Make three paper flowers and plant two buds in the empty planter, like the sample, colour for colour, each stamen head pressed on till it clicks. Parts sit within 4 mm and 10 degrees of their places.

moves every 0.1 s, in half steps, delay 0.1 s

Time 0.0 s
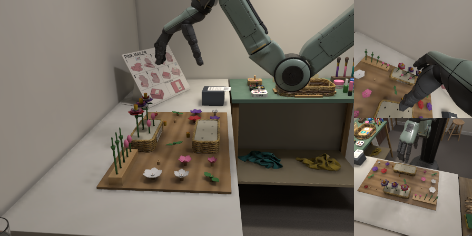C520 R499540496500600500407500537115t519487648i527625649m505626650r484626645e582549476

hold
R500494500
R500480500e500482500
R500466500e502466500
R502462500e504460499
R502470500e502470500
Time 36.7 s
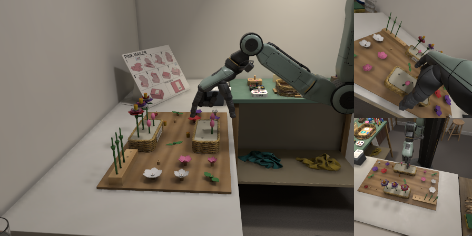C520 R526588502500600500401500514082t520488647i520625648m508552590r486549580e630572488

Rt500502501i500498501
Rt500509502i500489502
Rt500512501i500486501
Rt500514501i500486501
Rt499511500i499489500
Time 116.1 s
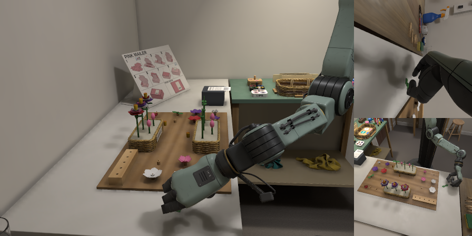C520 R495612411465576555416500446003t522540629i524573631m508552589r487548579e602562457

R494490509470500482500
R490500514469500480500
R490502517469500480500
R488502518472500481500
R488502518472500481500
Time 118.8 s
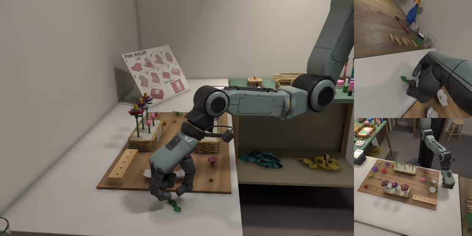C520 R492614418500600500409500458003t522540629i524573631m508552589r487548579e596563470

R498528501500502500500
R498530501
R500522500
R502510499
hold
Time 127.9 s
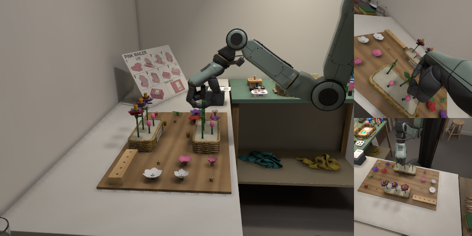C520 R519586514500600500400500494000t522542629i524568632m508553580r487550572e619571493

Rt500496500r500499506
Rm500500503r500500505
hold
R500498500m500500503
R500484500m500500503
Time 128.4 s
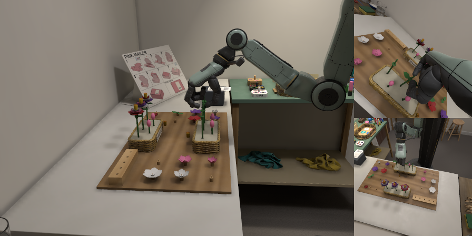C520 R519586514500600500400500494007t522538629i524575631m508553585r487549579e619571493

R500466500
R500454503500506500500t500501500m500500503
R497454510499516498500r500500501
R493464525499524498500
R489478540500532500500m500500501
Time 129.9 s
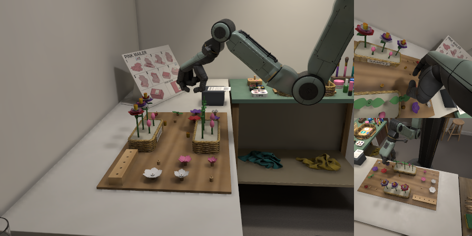C520 R510579542500600499424501564006t522538629i524575631m508553590r487549580e604567499

R487518544501536502500
R487520544501536502500
R486522546502534499500
R486522546502534499500
R487522544500536500500
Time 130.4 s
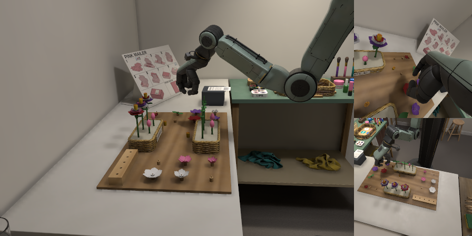C520 R506585554500600499449501586006t522538629i524575631m508553590r487549580e597564502

R487522544501536502500
R487522544503534500500
R487524544502534499500
R487526544500536500500
R487526544500536500500
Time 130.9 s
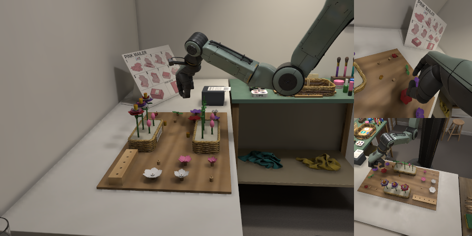C520 R503592567500600499481501598006t522538629i524575631m508553590r487549580e587559507

R485526542502534499500
R487526541503534500500
R487528541501534502500
R489530540500534500500
R489530537500534500500
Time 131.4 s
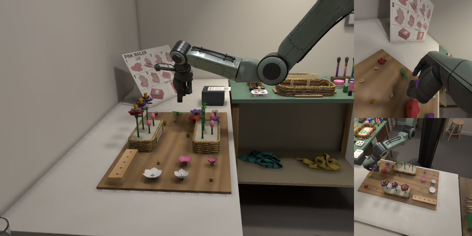C520 R499600578500600499515501599006t522538629i524575631m508553590r487549580e576549514

R490530534501532502500
R490530527501528502500
R494532519500526500500
R496522512502518499500
R501508504502508499500
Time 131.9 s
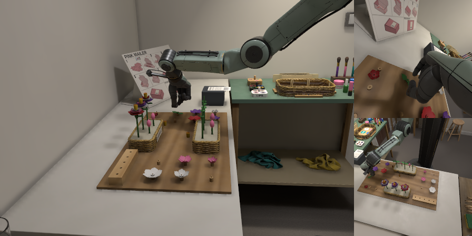C520 R497608586500600500542501591006t522538629i524575631m508553590r487549580e564536520

hold
R502500499
hold
hold
hold
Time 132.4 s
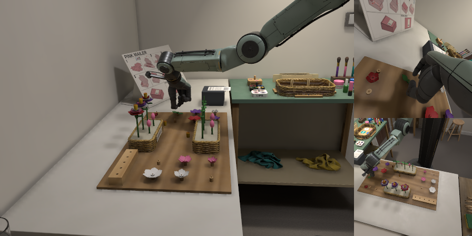C520 R497609586500600500543500590006t522538629i524575631m508553590r487549580e564535520

hold
R500502500
R500514500
R500526500
R501528502
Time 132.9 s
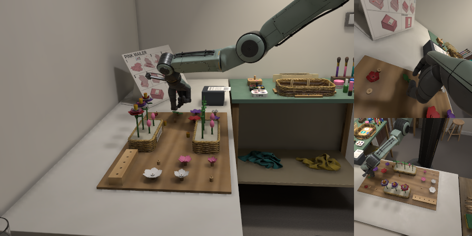C520 R497612586500600500543500590006t522538629i524575631m508553590r487549580e563534521

R498520501
R500510500
hold
hold
hold
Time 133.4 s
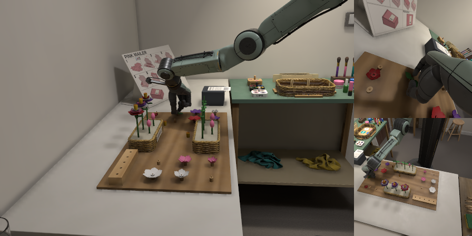C520 R497615586500600500543500590006t522538629i524575631m508553590r487549580e562533521

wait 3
Rt500503500i501496500
Rt500504500i501495500
Rt500504500
Rt500503500i500495500
Rt500503500i500495500
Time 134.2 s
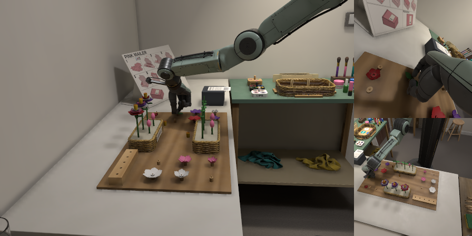C520 R497615586500600500543500590000t522542629i525570631m508553590r487549580e562533521

Rt500503500i500495500
Rt500503500i500498500
Rt500501499i500498499m500500499r500500499
Rt501502498i501497498m500500496r500500496
hold
Rt500504498i501496498m500500496r500500496
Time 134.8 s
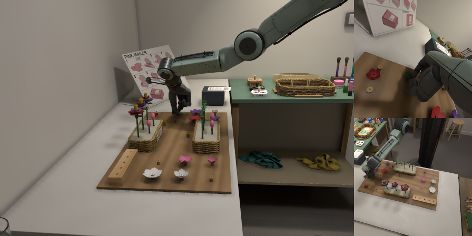C520 R497615586500600500543500590000t522543629i525567631m508553587r487549578e562533521

Rm500500496r500500497
R500496500m500500496r500500497
R500488500m500500496r500501497
R500480497498494501500
R500472493498486501500
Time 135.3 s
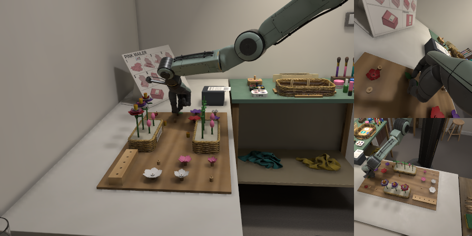C520 R497613586500600500543500590000t522543629i525567631m508553581r487549573e564536521

R503470483500480500500
R505470472502476499500
R507474465500474500500
R508472460500470500500
R509470454500466500500
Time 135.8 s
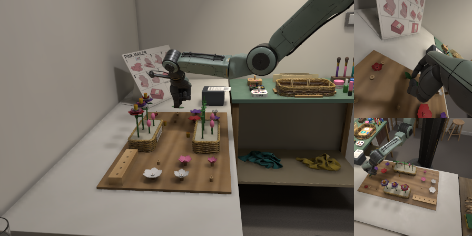C520 R498605580500600500522500597000t522543629i525567631m508553580r487550572e575549513

R512472450500464500500
R510472449500464500500
R509474447499464498500
R509474447499464498500
R509476447500464500500
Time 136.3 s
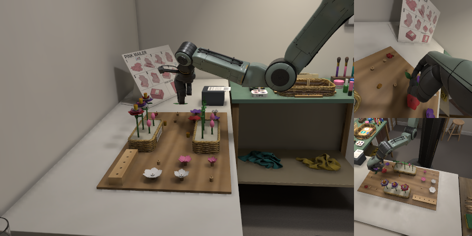C520 R501597566500600500488500599000t522543629i525567631m508553580r487550572e588559505

R512476448500464500500
R512476448497464500500
R511478446497464500500
R511478446500462500500
R509478447500464500500
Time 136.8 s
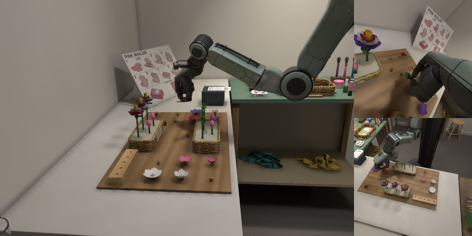C520 R504590551500600500455500589000t522543629i525567631m508553580r487550572e598565499

R509478447497464500500
R512480448497464500500
R512478448500464500500
R511480446500464500500
R510480444497464500500
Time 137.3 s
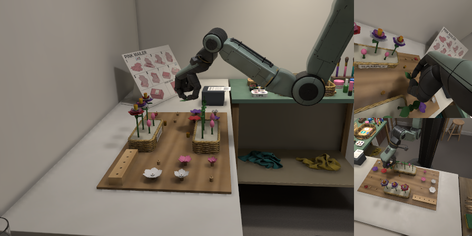C520 R507584536500600501427499568000t522543629i525567631m508553580r487550572e605568496

R511480446497464500500
R511480446499464498500
R511482446499464498500
R511482446497464500500
R511482446498464501500
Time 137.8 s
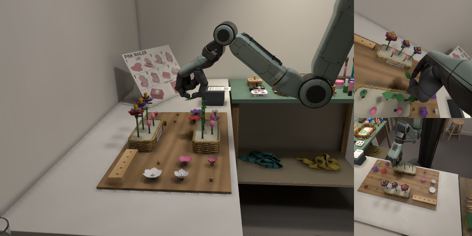C520 R510579520500600500408500538000t522543629i525567631m508553580r487550572e609569494

R511482446498464501500
R511484443499464498500
R511486443499464498500
R510488444499464498500
R510492451497468500500
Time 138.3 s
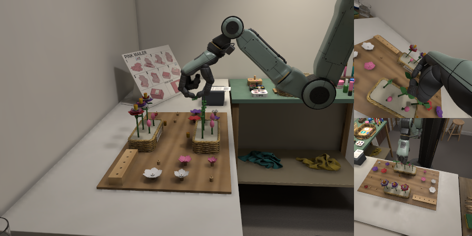C520 R513574505500600501400500504000t522543629i525567631m508553580r487550572e610569492

R508500460497472500500
R506504474499482498500t501504499r500500499
hold
hold
hold
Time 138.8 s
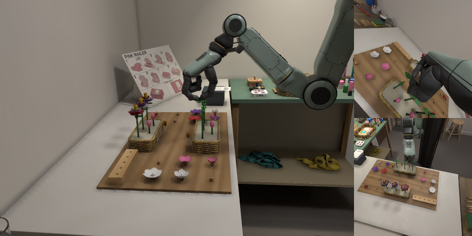C520 R515574497501600500401501487000t522543629i525567631m508553580r487550571e610569492

hold
hold
hold
R506510491
R511522485
R511524488
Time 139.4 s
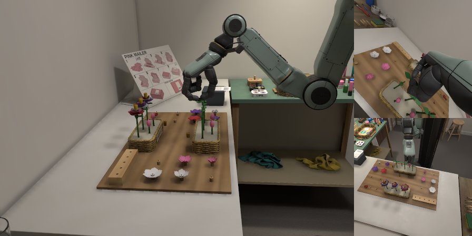C520 R515576496501600500401501487000t523543629i525567631m508553580r487550571e612570491

R505522494
R499520498
R498518501
R500518500
R502522499
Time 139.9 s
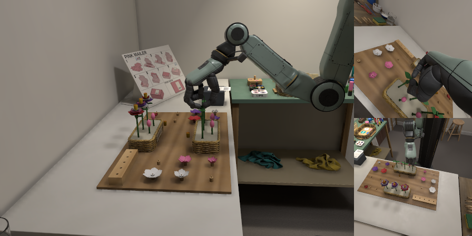C520 R516581495501600500401501487000t523543630i525567631m508553580r487550571e616571490

R500524500
R500522500
R500512500
hold
R500500500
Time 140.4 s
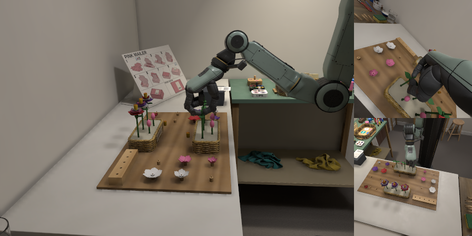C520 R516586495501600500401501487000t523543630i525567631m508553580r487550571e619571490

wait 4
Rt500502499i500498499
Rt499500500i500499500
Rt500499500i500501500
hold
Rt500498500i500502500
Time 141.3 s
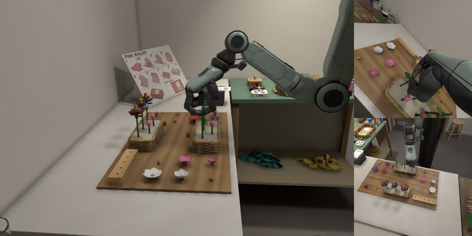C520 R516586495501600500401501487000t522543630i525568631m508553580r487550571e619571490

Rt500496500i499505500m500500504r500499504
Rt500493499i499508499m500500506r500499506
Rt500490500i499510499m500500507r500499506
Rt500489501i499511500m500499504r500500504
Rt500489501i499511500m500500503r500500503
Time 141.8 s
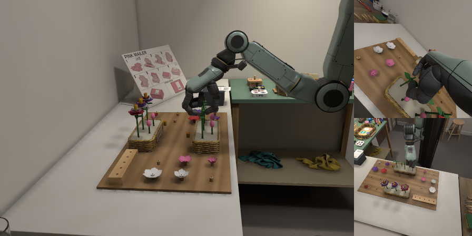C520 R516586495501600500401501487014t522532629i524579630m508552587r487549578e619571490

Rt499489502i498511500
Rt499491503i498510503
Rt499495502m500500501
hold
R500490500
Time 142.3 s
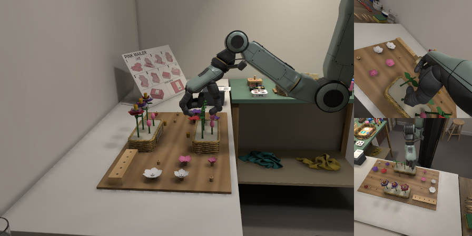C520 R516586495501600500401501487032t521521632i521592633m508552589r487549579e619571490

R500472500
R500456503
R500448510
R501452533
R499464569500500500500
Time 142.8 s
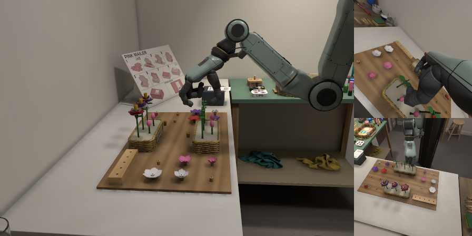C520 R516575498500600500401500487032t521521632i521592634m508552590r487549579e612570492

R499480593
R501494606
R501506609500500500500
R500514608
R499520606501500502500
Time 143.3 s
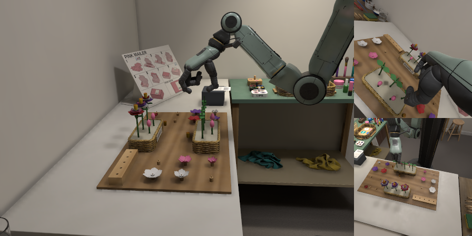C520 R516574527500600499401500487032t521521632i521592634m508552590r487549579e607567502

R500524605
R500528605501502502500
R502532604
R502536601
R501542599
